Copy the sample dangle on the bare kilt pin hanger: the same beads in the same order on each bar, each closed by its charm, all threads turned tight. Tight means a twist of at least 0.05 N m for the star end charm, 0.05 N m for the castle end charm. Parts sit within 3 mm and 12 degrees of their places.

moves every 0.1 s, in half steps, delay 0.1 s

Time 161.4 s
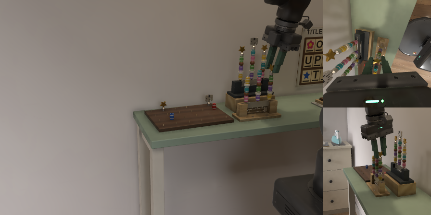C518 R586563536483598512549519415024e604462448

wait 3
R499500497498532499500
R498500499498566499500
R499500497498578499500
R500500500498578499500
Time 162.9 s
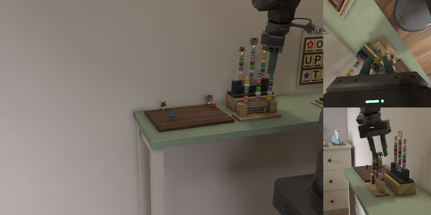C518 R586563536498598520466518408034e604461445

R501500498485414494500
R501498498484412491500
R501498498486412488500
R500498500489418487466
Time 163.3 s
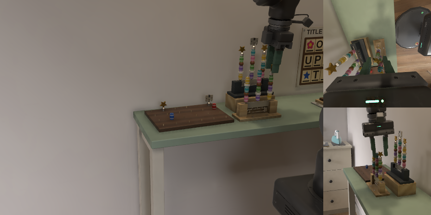C518 R586563536495600506525507403034e603462451

R500500500493448492500
hold
hold
hold
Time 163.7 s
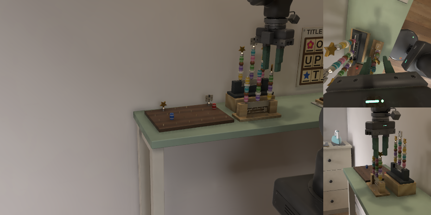C518 R586563536500600500561500421034e601462455

hold
hold
hold
R501498498500548500500
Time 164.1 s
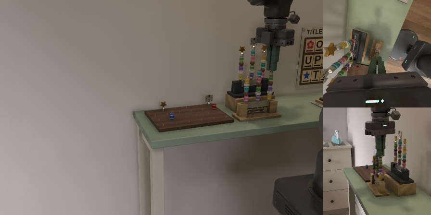C518 R586563536500600500560500420004e601462455

R501498498500596500500
R501498498500612500500
R501500498500612500500
R501500498500612500500
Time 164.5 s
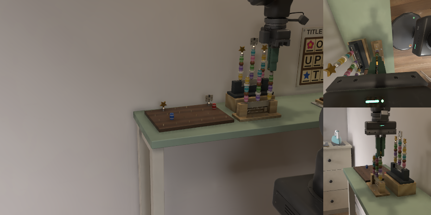C518 R586562536500600500507500400004e601462455

R501498498500614500500
R500498500500614500500
R500498500500614500500
R501500498500614500500
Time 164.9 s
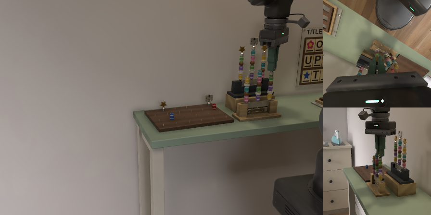C518 R587562536500600500429500430004e601462455

R501500498500612500500
R499500497500612500500
R499500497500614500500
R501500498500614500500
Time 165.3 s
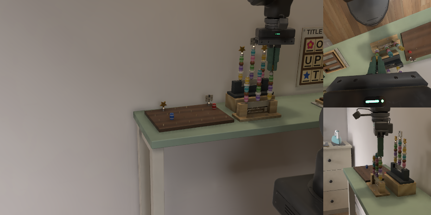C518 R587562536500600500400500509004e601462455

R501500498499614502500
R501498498499614502500
R498498499500612500500
R498498499500612500500
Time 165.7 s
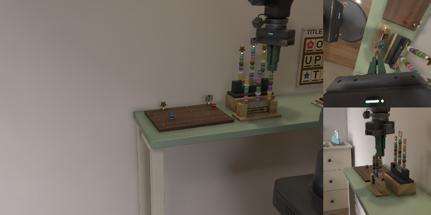C518 R587563536500600500443500582004e601462455

R501500498499614502500
R501500498499614502500
R498498499500614500500
R498498499500614500500
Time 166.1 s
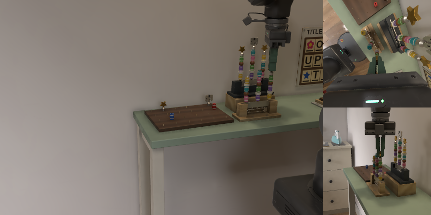C518 R587563536500600500525500597004e601462455

R501498498500604500530
R501498498500564500500
R501498498500522500500
hold
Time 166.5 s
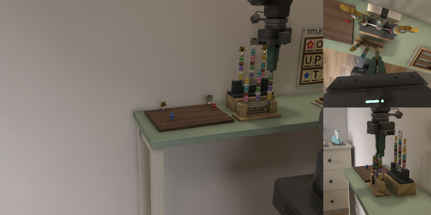C518 R586562536500600500582500557011e601462455

R500500500
hold
R500500500502492501500
R501500498502452501500
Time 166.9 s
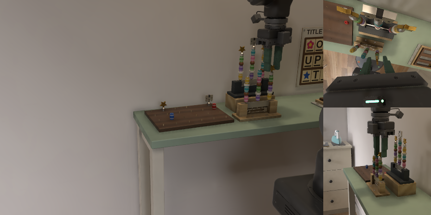C518 R586562536500600500583500556034e601462455

R501500498500408500500
R501498498500388500500
R500498500500386500500
R501500498500386500500
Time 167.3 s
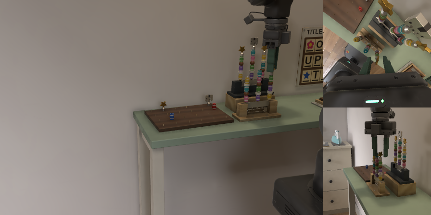C518 R587562536500600500528500596034e601462455

R499500497498384499500
R501500498500384500500
R500500500500386500500
R500498500500386500500
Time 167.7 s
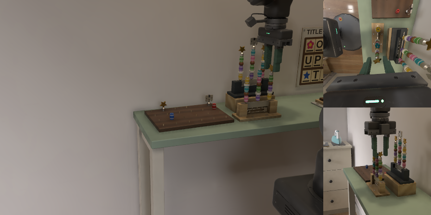C518 R586563536500600500453500588034e601462455

R500498500500384500500
R501500498500384500500
R501500498500386500500
R501500498500386500500
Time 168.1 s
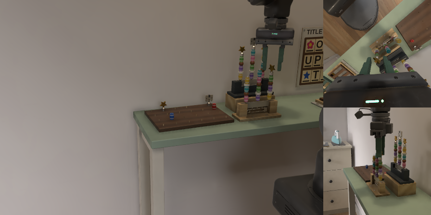C518 R586562536500600500402500520034e601462455

R500498500500386500500
R500498500500386500500
R501500498500384500500
R501500498500384500500
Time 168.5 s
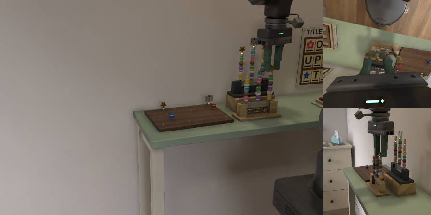C518 R586562536500600500422500438034e601462455

R500500500500386500500
R500500500500386500500
R501498498500384500500
R501498498502384501500
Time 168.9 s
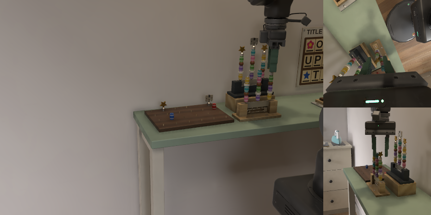C518 R586563536500600500498500400034e601462455

R500500500502386501500
R500500500500386500500
R499500497500386500500
R499498497500384500500
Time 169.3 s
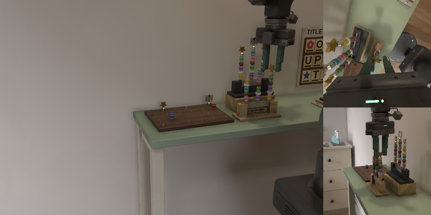C518 R586562536500600500576500435034e601462455

R501498498502392501466
R500500500502434501500
R500500500500478500500
hold
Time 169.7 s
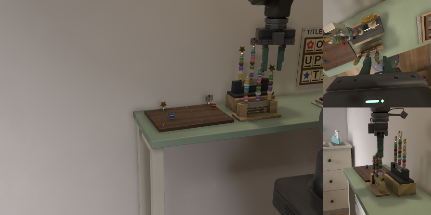C518 R586562536499600500600501502033e601462455

hold
R501500498
hold
hold
R501500498500548500500
